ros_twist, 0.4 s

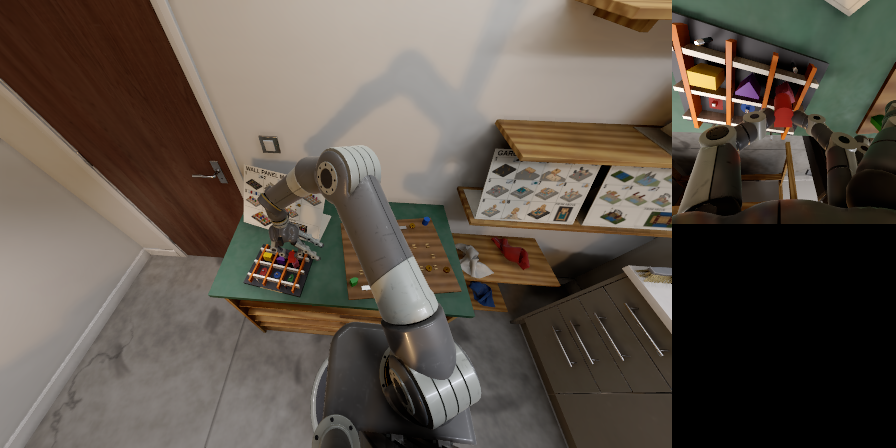R 464 395 971, -17 -9 -98, 9 -99 8, 20, tips 0 -23 175, 30 126 155, 0 20 177, -30 114 166. Base. Camera 14 164 1792, 60 6 -79, 9 -100 0

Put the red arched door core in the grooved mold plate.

twist: {linear: {x: -0.079, y: 0.217, z: -0.007}, angular: {x: 0.01, y: 0.01, z: -0.50}}
gripper: {position: 0.005}
thumb: {thumb_x: 0.000, thumb_y: 0.000, thumb_z: 0.000}
index: {index_x: 0.000, index_y: 0.000, index_z: 0.000}
middle: {middle_x: 0.000, middle_y: 0.000, middle_z: 0.000}
ring: {ring_x: 0.000, ring_y: 0.000, ring_z: 0.000}
cmd_vel: {linear: {x: 0.000, y: 0.000}, angular: {z: 0.000}}
